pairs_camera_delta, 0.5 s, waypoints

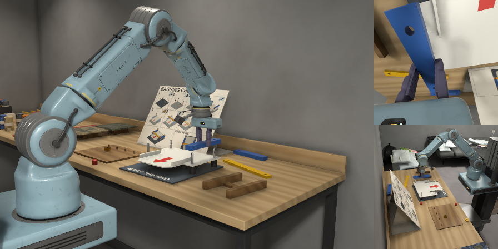R 48 59 1349, 0 99 16, -75 -11 65, 29. Base. Camera 379, 1 -99 -16

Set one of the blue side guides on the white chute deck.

position x=+0 y=+19 z=+3 rotation rx=+0.0 ry=+0.4 rz=+0.6 grip=-29 | base forward=+0 left=+0 turn_left=+0.0
